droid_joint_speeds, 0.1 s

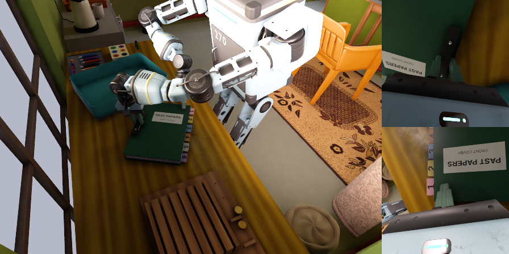R joints 82 31 -112 126 -152 50 50, 302 5 55, 22 53 -82, 92 -40 -1, 0. L joints 80 -5 -74 41 64 -93 101, 535 18 59, -15 7 -99, 82 -54 -17, 21. Torso joints 493. Base. Camera 664 774 813, -32 -61 -73, -90 44 2

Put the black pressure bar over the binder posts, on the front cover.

[0.00, 0.00, 0.00, 0.00, 0.00, 0.00, 0.00, 1.00, -0.01, -0.02, 0.00, -0.06, -0.01, 0.03, -0.03, 0.87, 0.000, 0.000, 0.000, 0.00]
